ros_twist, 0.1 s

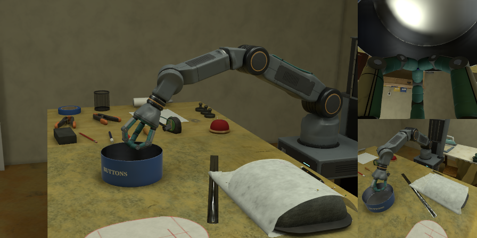R 853 140 96, 56 9 -82, 14 97 21, 0, tips 0 -7 133, 7 4 133, -6 4 132. Camera 1079 1446 524, -28 -93 -25, -96 28 1

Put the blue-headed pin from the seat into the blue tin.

twist: {linear: {x: 0.000, y: -0.006, z: -0.002}, angular: {x: 0.00, y: 0.00, z: 0.00}}
gripper: {position: 0.000}
thumb: {thumb_x: 0.000, thumb_y: 0.000, thumb_z: 0.000}
index: {index_x: 0.000, index_y: 0.000, index_z: 0.000}
middle: {middle_x: 0.000, middle_y: 0.000, middle_z: 0.000}
